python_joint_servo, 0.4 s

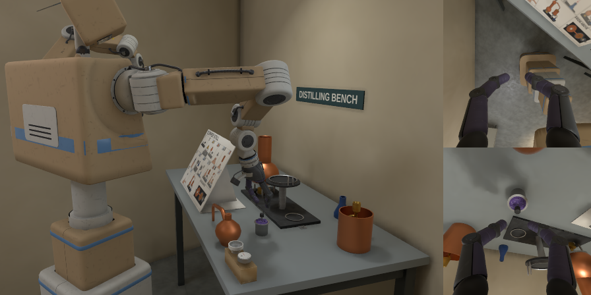R joints 101 50 -126 115 -57 -26 77, 404 -362 116, 33 -10 -94, 29 96 0, 36, tips 0 -27 146, 0 26 146. L joints 137 29 -126 97 -75 37 -119, 406 278 352, 0 0 -100, 0 -100 0, 26, tips 0 22 146, 0 -21 147. Torso joints 497. Base. Camera -516 -926 525, 77 61 -21, 62 -78 -1
right.servo_j([1.755, 0.876, -2.199, 2.005, -0.992, -0.453, 1.337])
right.gripper.move(0.036)
right.move_thumb(0.000, -0.027, 0.146)
right.move_index(0.000, 0.026, 0.146)
left.servo_j([2.388, 0.502, -2.192, 1.699, -1.302, 0.644, -2.069])
left.gripper.move(0.026)
left.move_thumb(0.000, 0.022, 0.146)
left.move_index(0.000, -0.021, 0.147)
torso.move(0.497)
base.move(0.000, 0.000, 0.000)

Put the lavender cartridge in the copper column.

right.servo_j([1.747, 0.874, -2.200, 1.999, -0.985, -0.457, 1.332])
right.gripper.move(0.037)
right.move_index(0.000, 0.027, 0.147)
left.move_index(0.000, -0.020, 0.147)
